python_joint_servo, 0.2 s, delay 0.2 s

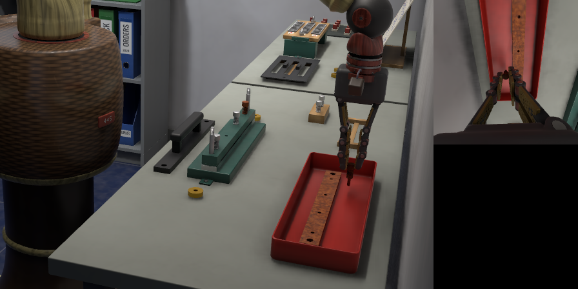R joints 3 60 13 46 0 61 -107, 840 -46 77, 0 0 -100, -97 -23 0, 14. Torso joints 253. Base. Camera 1203 -1258 574, -45 82 -36, 87 49 5
arm.servo_j([0.057, 1.046, 0.226, 0.796, -0.002, 1.061, -1.859])
arm.gripper.move(0.014)
torso.move(0.253)
base.move(0.000, 0.000, 0.000)

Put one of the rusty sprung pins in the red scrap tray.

arm.servo_j([0.060, 1.054, 0.235, 0.797, 0.005, 1.039, -1.866])
arm.gripper.move(0.032)
